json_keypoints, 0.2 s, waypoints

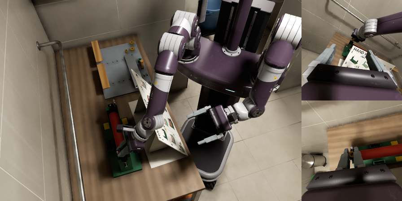R 606 -232 213, 43 -46 -77, -72 -70 2, 17. L 447 16 344, 63 -71 -32, -63 -70 34, 94. Base. Camera 942 119 1170, -52 -31 -80, -47 88 -3
{"right": {"points": [554.7, -176.3, 306.1, 619.6, -218.9, 212.8, 593.2, -244.7, 213.5]}, "left": {"points": [371.6, 101.4, 382.4, 410.9, -24.0, 363.0, 482.3, 56.2, 324.5]}, "base": [0.0, 0.0, 0.000]}

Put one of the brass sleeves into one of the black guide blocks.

{"right": {"points": [551.0, -177.3, 303.8, 614.5, -220.5, 210.1, 591.4, -243.0, 210.4]}, "left": {"points": [371.6, 101.6, 382.3, 411.0, -23.8, 362.9, 482.4, 56.3, 324.5]}}
